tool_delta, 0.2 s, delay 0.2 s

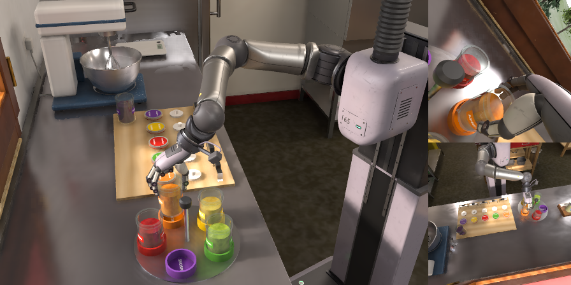R -105 683 853, 0 100 0, -98 0 -20, 50, tips 13 9 105, 20 71 105, 6 71 105, -8 35 47. Base. Camera 1658, 0 55 84, 100 0 0

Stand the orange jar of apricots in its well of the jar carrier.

R499499515500500500485t502529494i499484498m500484497r500500500 B500500500
